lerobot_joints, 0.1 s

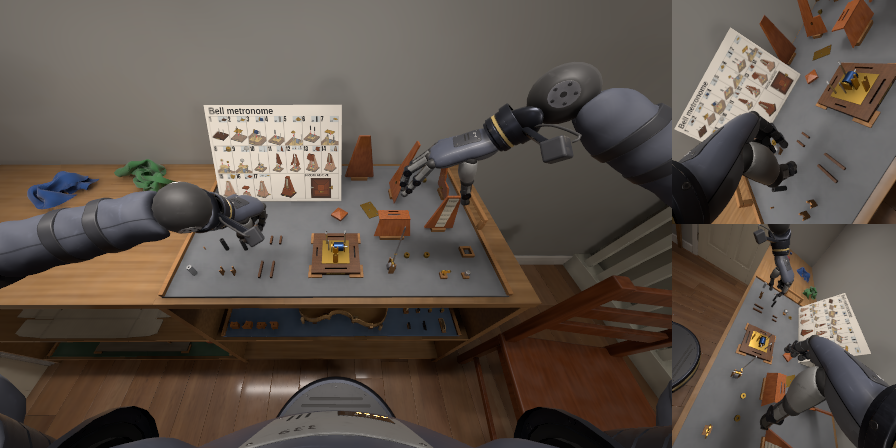R joints 86 62 -72 108 111 -73 -29, 476 -199 1086, 0 0 -100, 25 97 0, 96, tips 15 -12 123, 21 106 124, 4 106 125, -13 107 122, -28 104 102. L joints 74 61 -80 133 48 -73 49, 464 192 973, 7 14 -99, -92 40 -1, 12, tips 15 -27 124, 15 -66 125, 7 -43 74, -10 -40 66, -22 -39 60. Torso joints 704. Base. Head 0 50. Camera 127 0 1411, 64 0 -77, 0 -100 0
{"right_j1.pos": 86.4, "right_j2.pos": 61.7, "right_j3.pos": -71.5, "right_j4.pos": 107.9, "right_j5.pos": 111.1, "right_j6.pos": -72.5, "right_j7.pos": -29.5, "right_grip.pos": 100, "right_thumb_x.pos": 15.0, "right_thumb_y.pos": -12.1, "right_thumb_z.pos": 123.1, "right_index_x.pos": 21.1, "right_index_y.pos": 105.7, "right_index_z.pos": 124.2, "right_middle_x.pos": 4.0, "right_middle_y.pos": 106.3, "right_middle_z.pos": 125.3, "right_ring_x.pos": -12.5, "right_ring_y.pos": 106.7, "right_ring_z.pos": 121.6, "right_little_x.pos": -28.1, "right_little_y.pos": 104.4, "right_little_z.pos": 102.2, "left_j1.pos": 74.0, "left_j2.pos": 61.5, "left_j3.pos": -80.0, "left_j4.pos": 132.9, "left_j5.pos": 48.0, "left_j6.pos": -73.0, "left_j7.pos": 48.8, "left_grip.pos": 13, "left_thumb_x.pos": 15.0, "left_thumb_y.pos": -27.4, "left_thumb_z.pos": 124.3, "left_index_x.pos": 15.2, "left_index_y.pos": -66.2, "left_index_z.pos": 125.3, "left_middle_x.pos": 6.6, "left_middle_y.pos": -43.3, "left_middle_z.pos": 74.2, "left_ring_x.pos": -10.2, "left_ring_y.pos": -40.3, "left_ring_z.pos": 65.9, "left_little_x.pos": -21.6, "left_little_y.pos": -39.2, "left_little_z.pos": 59.8, "t1.pos": 703.9, "forward.pos": 0.0, "left.pos": 0.0, "turn_left.pos": 0.0, "pan.pos": 0.1, "tilt.pos": 50.0}

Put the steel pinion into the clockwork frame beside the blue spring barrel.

{"right_j1.pos": 86.4, "right_j2.pos": 61.7, "right_j3.pos": -71.6, "right_j4.pos": 107.8, "right_j5.pos": 111.1, "right_j6.pos": -72.6, "right_j7.pos": -29.5, "right_grip.pos": 100, "right_thumb_x.pos": 14.9, "right_thumb_y.pos": -12.0, "right_thumb_z.pos": 123.1, "right_index_x.pos": 21.1, "right_index_y.pos": 105.6, "right_index_z.pos": 124.3, "right_middle_x.pos": 3.9, "right_middle_y.pos": 106.3, "right_middle_z.pos": 125.3, "right_ring_x.pos": -12.6, "right_ring_y.pos": 106.7, "right_ring_z.pos": 121.6, "right_little_x.pos": -28.2, "right_little_y.pos": 104.3, "right_little_z.pos": 102.2, "left_j1.pos": 72.2, "left_j2.pos": 74.6, "left_j3.pos": -79.6, "left_j4.pos": 133.2, "left_j5.pos": 53.5, "left_j6.pos": -61.3, "left_j7.pos": 32.6, "left_grip.pos": 14, "left_thumb_x.pos": 14.6, "left_thumb_y.pos": -26.3, "left_thumb_z.pos": 125.0, "left_index_x.pos": 14.6, "left_index_y.pos": -66.8, "left_index_z.pos": 125.7, "left_middle_x.pos": 6.6, "left_middle_y.pos": -43.2, "left_middle_z.pos": 74.2, "left_ring_x.pos": -9.9, "left_ring_y.pos": -41.2, "left_ring_z.pos": 65.5, "left_little_x.pos": -21.3, "left_little_y.pos": -39.2, "left_little_z.pos": 59.9, "t1.pos": 703.9, "forward.pos": 0.0, "left.pos": 0.0, "turn_left.pos": 0.0, "pan.pos": 0.2, "tilt.pos": 50.0}
